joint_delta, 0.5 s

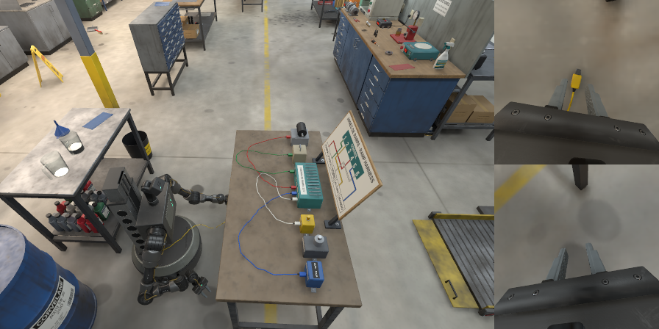R joints -25 31 5 127 -23 -78 76, 344 -439 185, 42 -33 -84, -62 -79 0, 35. L joints 23 12 -8 60 -4 -75 63, 578 378 61, 14 21 -97, 83 -56 0, 35. Torso joints 175. Base. Camera 603 -1117 2163, 6 70 -71, 99 -11 -2

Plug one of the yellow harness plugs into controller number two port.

L521492481393516590499500 B500500500
